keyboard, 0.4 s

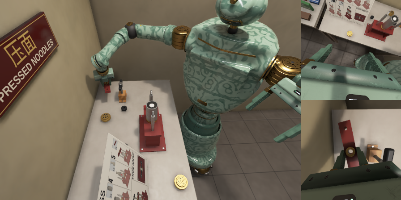R -282 626 760, -8 96 25, 96 1 29, 33. L 332 356 264, -51 85 -13, -16 5 99, 110. Base. Camera 734, 0 71 70, 100 0 0

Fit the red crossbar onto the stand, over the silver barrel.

R> d43 r63 s42 k6 q33 j2 x8
